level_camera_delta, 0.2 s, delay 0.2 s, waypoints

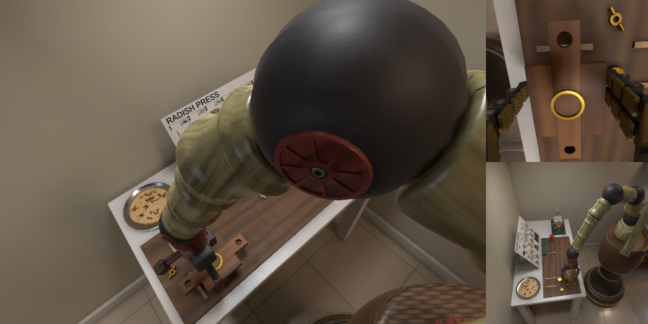R -158 728 225, -1 100 0, -63 -1 77, 101. Camera 801, -6 78 62, 100 8 0

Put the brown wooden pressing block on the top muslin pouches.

R575462566500500499488
